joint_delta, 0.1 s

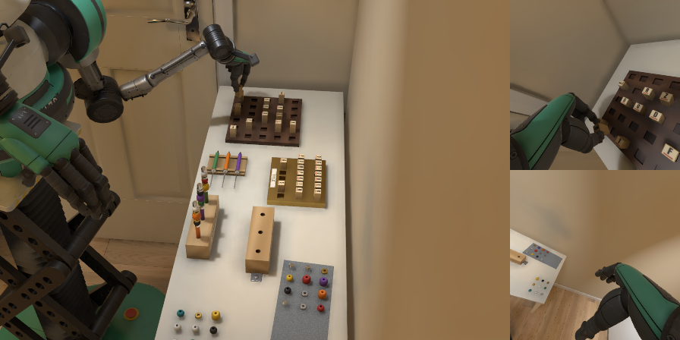R joints 98 79 -45 121 -88 104 -140, 368 -308 479, -1 0 -100, 100 0 -1, 96, tips 15 -12 123, 21 106 124, 4 106 125, -13 107 122, -28 104 102. L joints -3 13 36 118 -15 -95 38, 302 555 85, -10 3 -99, -23 -97 -1, 4, tips 15 -33 124, 17 -58 126, 7 -45 63, -10 -42 56, -22 -42 51. Torso joints 305. Base. Camera 795 -789 1036, -24 71 -66, 95 31 0

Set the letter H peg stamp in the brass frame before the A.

R500500500499500500499500t500500500 L554500477458412429605496t501485495i502515494m500501501r500500500l501500500 B500500500
